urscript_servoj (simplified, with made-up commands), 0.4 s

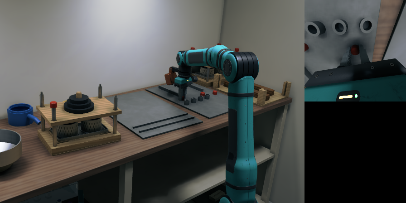R joints 6 10 96 0 74 -33, 747 -66 23, 0 0 -100, -45 89 0, 24. Base. Camera -971 903 749, 85 -39 -36, -40 -92 6
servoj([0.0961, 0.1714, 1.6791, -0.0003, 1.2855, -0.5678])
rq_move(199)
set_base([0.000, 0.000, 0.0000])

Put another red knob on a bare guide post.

servoj([0.0188, 0.1275, 1.6452, -0.0008, 1.3633, -0.4904])
rq_move(254)
set_base([0.000, 0.000, -0.0002])
